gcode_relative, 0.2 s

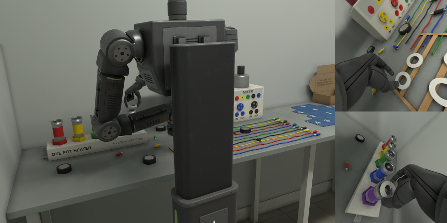R 477 50 197, 0 0 -100, 33 94 0, 26, tips 12 13 104, 13 66 105, 5 37 53, -9 36 47, -18 35 43. L 269 -92 47, -1 0 -100, -90 43 1, 8, tips 12 -25 104, 13 -54 106, 6 -36 62, -8 -34 55, -18 -33 50. Base. Camera -825 452 528, 88 -40 -27, -43 -90 -4

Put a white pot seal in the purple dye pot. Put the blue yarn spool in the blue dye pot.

T1 G91 G1 X2.2 Y3.6 Z-2.1 A-0.4 B0.2 C0.6 S11.0
T2 G91 G1 X-2.8 Y-2.4 Z-3.0 A0.0 B0.1 C0.5 S8.5
